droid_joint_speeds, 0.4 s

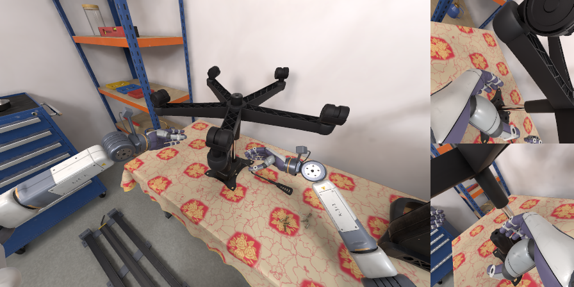R joints 27 30 -22 100 -100 51 -147, 579 -71 900, -11 91 -41, 99 14 6, 67, tips 15 6 125, 21 88 126, 4 88 125, -12 89 122, -27 92 108. L joints 37 66 -36 117 -120 34 -61, 593 211 996, 38 -91 -15, -82 -41 40, 86, tips 15 3 124, 21 -96 125, 4 -98 125, -12 -98 122, -28 -99 105. Torso joints 602. Base. Head 8 38. Camera 136 12 1326, 78 11 -62, 14 -99 0

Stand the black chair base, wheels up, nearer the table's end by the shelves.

[0.23, -0.35, 0.12, -0.85, 0.46, 0.02, -0.70, 0.48, 0.000, 0.006, -0.001, 0.000, -0.012, -0.002, 0.000, -0.012, 0.000, 0.000, -0.008, 0.000, -0.002, -0.007, 0.003, 0.11, -0.64, -0.17, -0.47, -0.29, -0.42, -0.53, 0.13, 0.000, -0.001, 0.001, 0.000, -0.001, 0.000, 0.000, 0.000, 0.000, 0.000, 0.000, 0.000, 0.000, 0.002, 0.002, -0.002, 0.000, 0.000, 0.000, 0.00, 0.00]
